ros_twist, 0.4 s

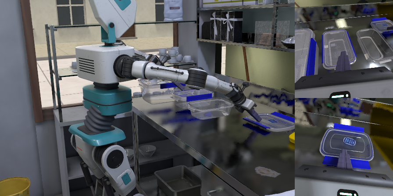R 654 -523 29, 69 -19 -70, -25 -97 0, 0. L 571 -17 130, 63 -34 -70, -36 -92 13, 0. Camera -808 -1502 592, 58 78 -25, 80 -60 -3

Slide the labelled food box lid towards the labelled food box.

right_twist: {linear: {x: -0.166, y: 0.079, z: 0.000}, angular: {x: 0.00, y: 0.00, z: 0.00}}
right_gripper: {position: 0.000}
left_twist: {linear: {x: 0.000, y: 0.000, z: 0.000}, angular: {x: 0.00, y: 0.00, z: 0.00}}
left_gripper: {position: 0.000}
